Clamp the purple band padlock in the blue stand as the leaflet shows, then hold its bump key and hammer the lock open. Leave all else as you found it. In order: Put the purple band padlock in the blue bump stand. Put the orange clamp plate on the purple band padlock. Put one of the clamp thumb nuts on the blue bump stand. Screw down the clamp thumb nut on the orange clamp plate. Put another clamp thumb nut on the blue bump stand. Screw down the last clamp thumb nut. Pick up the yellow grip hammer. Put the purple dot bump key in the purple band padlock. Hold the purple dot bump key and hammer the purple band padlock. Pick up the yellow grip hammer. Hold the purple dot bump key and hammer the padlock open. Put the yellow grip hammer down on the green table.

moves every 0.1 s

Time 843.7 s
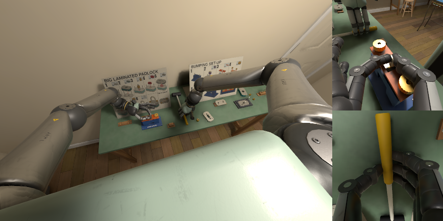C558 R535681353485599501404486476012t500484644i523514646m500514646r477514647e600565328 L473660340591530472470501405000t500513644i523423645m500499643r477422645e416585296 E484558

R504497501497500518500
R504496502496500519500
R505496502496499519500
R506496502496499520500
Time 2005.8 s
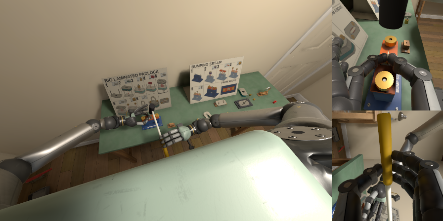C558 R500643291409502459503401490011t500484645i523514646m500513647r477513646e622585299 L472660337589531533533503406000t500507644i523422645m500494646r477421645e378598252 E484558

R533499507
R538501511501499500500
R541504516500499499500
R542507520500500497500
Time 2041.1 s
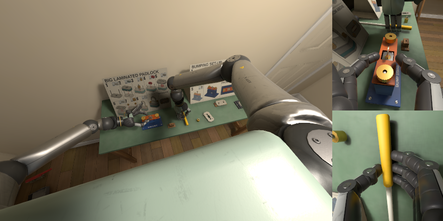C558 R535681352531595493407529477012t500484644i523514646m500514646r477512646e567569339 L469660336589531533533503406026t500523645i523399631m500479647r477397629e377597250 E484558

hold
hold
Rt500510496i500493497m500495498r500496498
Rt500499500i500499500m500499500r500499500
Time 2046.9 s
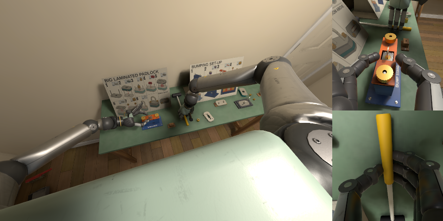C558 R536682351499600505403500475012t500485644i523515646m500515646r477515646e594565331 L469660336589531533533503406026t500523645i523399631m500479647r477397629e377597250 E484558

R500498500499500503500
R500496500498500507500
R502495500498500511500
R504496500498499514500
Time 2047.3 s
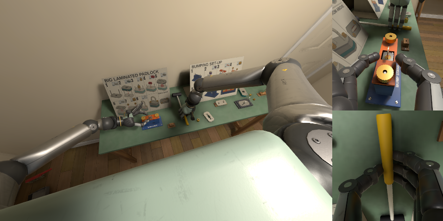C558 R536681352487599502404488476012t500485644i523515646m500515646r477515647e600564328 L469660336589531533533503406026t500523645i523399631m500479647r477397629e377597250 E484558

R506497500497499516500
R506497500497499518500
R506496501497499520500
R506496501496500520500
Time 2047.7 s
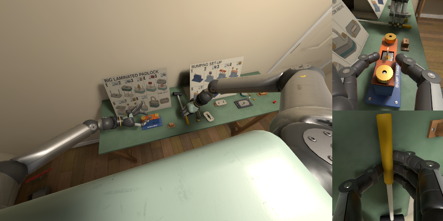C558 R538680352461592496411461476012t500485644i523515646m500515646r477515647e612565320 L469660336589531533533503406026t500523645i523399631m500479647r477397629e377597250 E484558

R506496501496500519500
R506496501496499519500
R507496501495499519500
R508495501494499519500
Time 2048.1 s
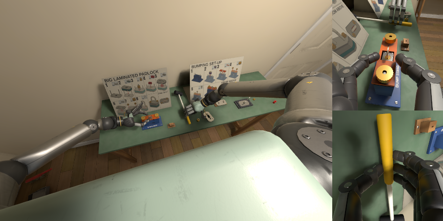C558 R540678353437577489426436479012t500485644i523515646m500515646r477515647e617567314 L469660336589531533533503406026t500523645i523399631m500479647r477397629e377597250 E484558

R507493501493499519500
R506493501492500519500
R506493501492500518500
R506492501492500518500
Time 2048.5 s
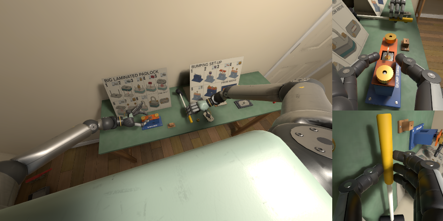C558 R543675354419555481446417488012t500485644i523515646m500515646r477515647e616572313 L469660336589531533533503406026t500523645i523399631m500479647r477397629e377597250 E484558

R506490501491501518500
R505489501490502517500i500487495
R505489501489502516500
R505488500490501516500
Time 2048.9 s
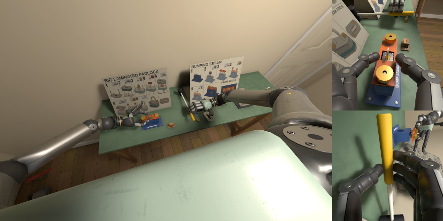C558 R545670355407530477469405503012t500485644i523515646m500515646r477515647e612581313 L469660336589531533533503406026t500523645i523399631m500479647r477397629e377597250 E484558

R505486500490502517500
R505483499491502518500
R505478489495501516500
R504474477499500513500
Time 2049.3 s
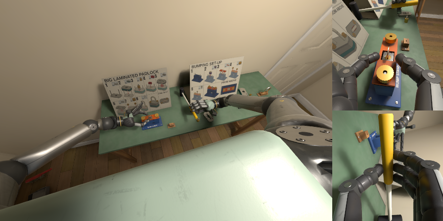C558 R548662352403504476492401514012t500485644i523516646m500515646r477514646e610590309 L469660336589531533533503406026t500523645i523399631m500479647r477397629e377597250 E484558

R504475466502499509500
R503477459505498505500
R503479460506497502500
R502482463505497502500
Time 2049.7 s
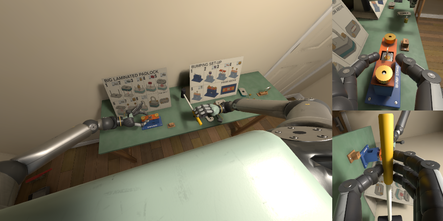C558 R549652336404499473498400508012t500485644i523516646m500515646r477514646e622582300 L469660336589531533533504406026t500523645i523399631m500479647r477397629e377597251 E484558

R502485467505497502500
R501486471505498501500
R501487475504498501500
R501489477503498501500
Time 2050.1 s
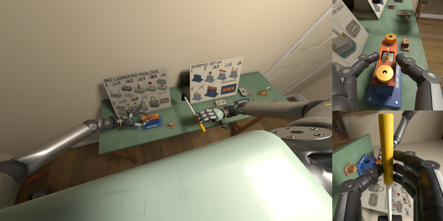C558 R550647324404499471500400503012t500485644i523516646m500515646r477514646e629575294 L469660336589531533533503406026t500523645i523399631m500479647r477397629e377597251 E484558

R501491482502499501500
R501493486502499501500
R500496492
hold
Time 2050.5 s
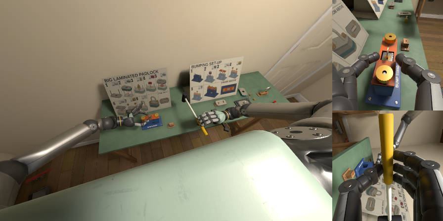C558 R550645319405499470501400501012t500485644i523516646m500515646r477514646e632571292 L469660336589531533533503406026t500523645i523399631m500479647r477397629e377597251 E484558

hold
Ri500486494m500488495r500490496
hold
hold
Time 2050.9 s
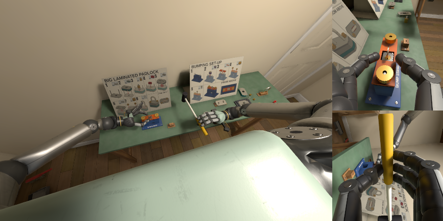C558 R550645319405499469501400501012t500485644i523516646m500515646r477514646e632571292 L469660336589531533533503406026t500523645i523399631m500479647r477397629e377597251 E484558

R498498498
hold
R499499499501500500500
hold
hold
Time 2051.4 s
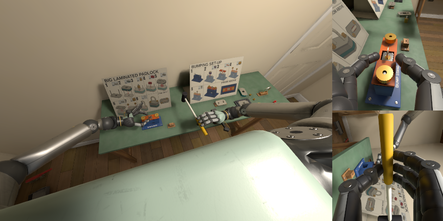C558 R550645319405499469501400501012t500485644i523516646m500515646r477514646e632571292 L469660336589531533533503406026t500523645i523399631m500479647r477397629e377597251 E484558

R491499493502500500500
R482498488
R474497483503499501500e499500502
R468497480503499501500e498501503
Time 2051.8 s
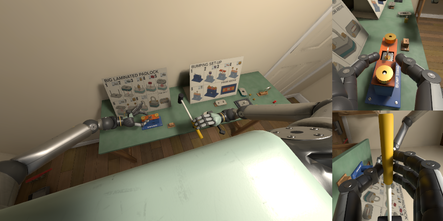C558 R542644314405499469501400498012t500485644i523516646m500515646r477514646e632571292 L469660336589531533533503406026t500523645i523399631m500479647r477397629e377597251 E484558

R463496478503500501500
R459497474503500501500
R458496473504500501500
R457496472504500502500
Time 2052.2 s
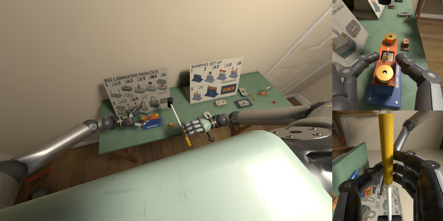C558 R524643304405499468503400494012t500485644i523516646m500515646r477514646e630574293 L469660336589531533533503406026t500523645i523399631m500479647r477397629e377597251 E484558

R458495473503500502500
R461496474503500502500
R464498479
R466500483
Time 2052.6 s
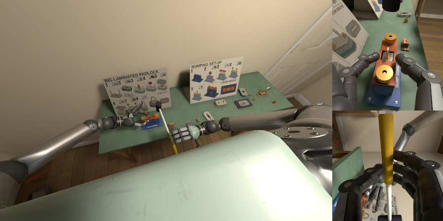C558 R507642294405498468505401491012t500485644i523516646m500515646r477514646e627581294 L469660336589531533533503406026t500523645i523399631m500479647r477397629e377597251 E484558

R471502489e488515508
R476503492501500500500
R481503495
R485503496
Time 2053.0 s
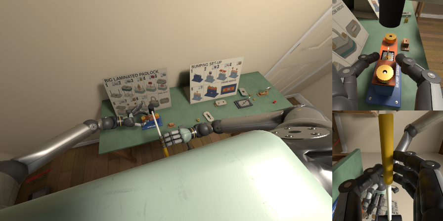C558 R497644291405498468505401491012t500485644i523516646m500515646r477514646e622587297 L469660336589531533533503406026t500523645i523399631m500479647r477397629e377597251 E484558

R492501497
hold
hold
hold
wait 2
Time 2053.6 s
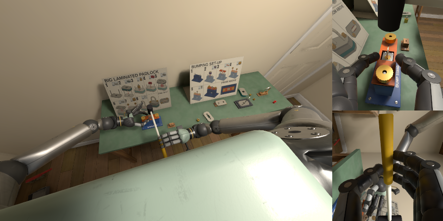C558 R496644291405498468505401491012t500485644i523516646m500515646r477514646e621589297 L469660336589531533533503406026t500523645i523399631m500479647r477397629e377597251 E484558

R496499497500500503500
R493499495500500505500
R495499496501500504500
hold
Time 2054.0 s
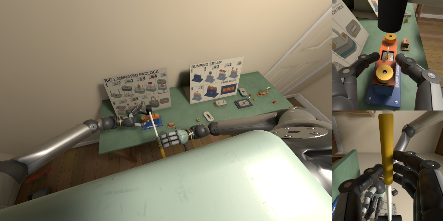C558 R494644290405493468510401491012t500485644i523516646m500515646r477514646e619591297 L469660336589531533533503406026t500523645i523399631m500479647r477397629e377597251 E484558

hold
R500499498500500500500
hold
R500490497503500502500
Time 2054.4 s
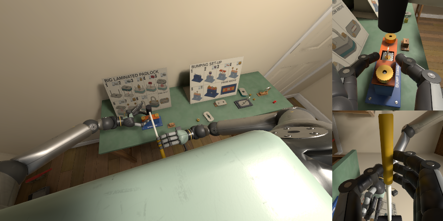C558 R494644289405493468510401491012t500485644i523516646m500515646r477514646e619591297 L469660336589531533533503406026t500523645i523399631m500479647r477397629e377597251 E484558

R502473494509500505500
R499461492513500506500t500520491i500485494r500491497
R492458493514500506500
R491468496511500505500
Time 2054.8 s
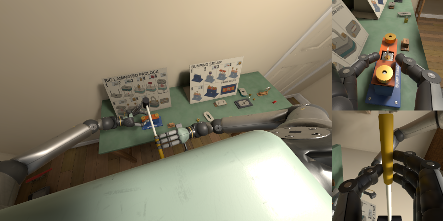C558 R492628287406491467518405474012t500485644i523515646m500515646r477514646e623586297 L469660336589531533533503406026t500523645i523399631m500479647r477397629e377597251 E484558

R495485498
R501519502494500498500
R506562507480499493500e481528502
R510592509470498490500e470544500
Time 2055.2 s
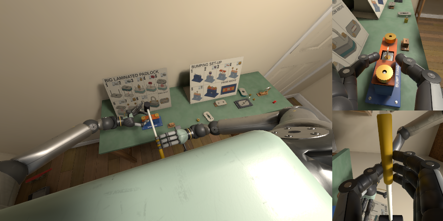C558 R493644289406491467512401492012t500485645i523515646m500515645r477514646e620590297 L469660336589531533533503406026t500523645i523399631m500479647r477397629e377597251 E484558

R510575507476498492500e474537497
R509500499500500500500e504496499
R507428494523502507500t500521490i500492497m500489496r500485494e532455501
R504425493524502507500i500490496r500489496e530455501
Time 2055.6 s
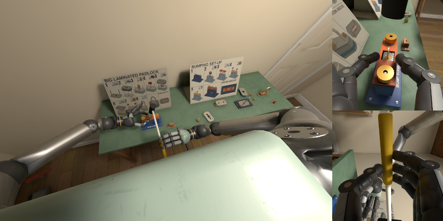C558 R497638289406491468515402485012t500484645i523515646m500514645r477514646e620590296 L469660336589531533533503406026t500523645i523399631m500479647r477397629e377597250 E484558

R497485498505500501500i500486495r500493498
R492531503490499497500
R493528503491499498500i500488495r500490496
R497509501
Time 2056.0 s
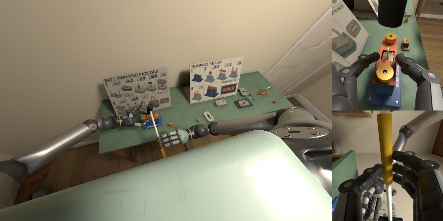C558 R495644290406490467513401492012t500484645i523514646m500514645r477514646e619592297 L469660336589531533533503406026t500523645i523399631m500479647r477397629e377597250 E484558

Rr500492497
hold
hold
R500478495508500495500
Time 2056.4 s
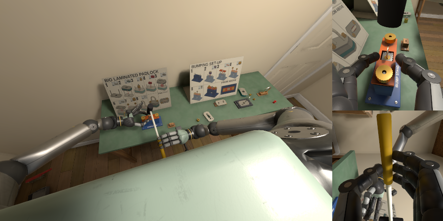C558 R495643290406492467512401491012t500484645i523515646m500514645r477513646e619592297 L469660336589531533533503406026t500523645i523399631m500479647r477397629e377597251 E484558

R499456491515500492500
R495447492518501496500
R490454494517501502500
R492478497508500503500
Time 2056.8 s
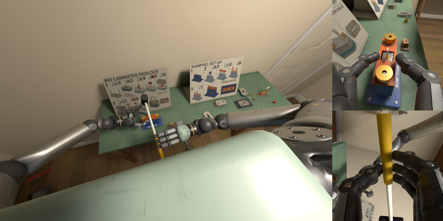C558 R492623287405503468507406468012t500484645i523514646m500514645r477514646e626579297 L469660336589531533533504406026t500523645i523399631m500479647r477397629e377597251 E484558

R499511499497499499500
R505552505483499494500
R508585510472499491500e473540507
R510598511468498490500e465547506
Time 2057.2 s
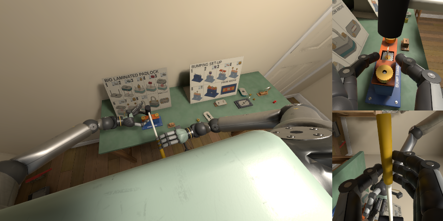C558 R494649290406502465498400497012t500484645i523514645m500514645r477514646e620588299 L469660336589531533533503406026t500523645i523399631m500479647r477397629e377597251 E484558

R511540505487499496500e488516501
R512458496514501504500i500492497r500486495e523469496
R512412491529502508500i500494498r500483493
R502446493518501505500t500522489i500488495m500490496r500491496
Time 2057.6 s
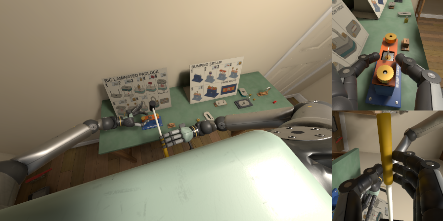C558 R499634289406503467504402480012t500484645i523514646m500514645r477514646e625581297 L469660336589531533533504406026t500523645i523399631m500479647r477397629e377597251 E484558

R488513499496500499500
R485535504488499497500
R492518503
R498503500
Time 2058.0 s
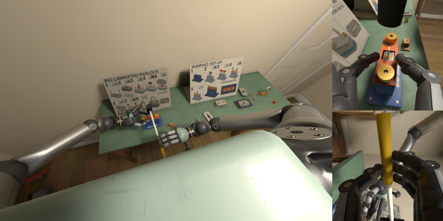C558 R495643290406503466501400490012t500484645i523514645m500514645r477514646e621587298 L469660336589531533533503406026t500523645i523399631m500479647r477397629e377597250 E484558

hold
hold
hold
hold
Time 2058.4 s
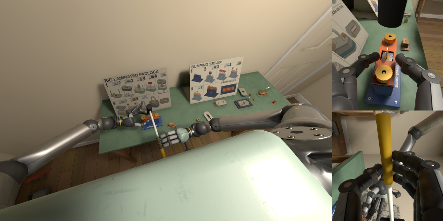C558 R494643290406503466501400490012t500484645i523514645m500514645r477514646e621587299 L469660336589531533533504406026t500523645i523399631m500479647r477397629e377597251 E484558

R500500501
hold
R501499499
hold
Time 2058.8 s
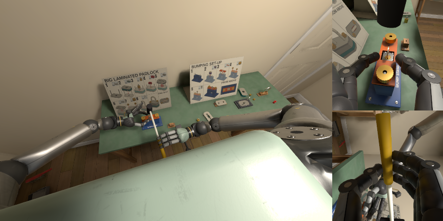C558 R495643290406503466501400490012t500484645i523514645m500514645r477514646e621587298 L469660336589531533533503406026t500523645i523399631m500479647r477397629e377597251 E484558

hold
R500477494507500501500
R500454490514500503500
R494439492519500505500
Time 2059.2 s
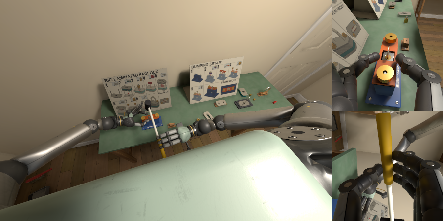C558 R495631288406505466503403477012t500485645i523514645m500514645r477514646e625582297 L469660336589531533533503406026t500523645i523399631m500479647r477397629e377597250 E484558

R489443495519500506500
R492479497507500503500
R500530498491500497500i500489496r500491497e490515505
R506567504478499493500e480531508
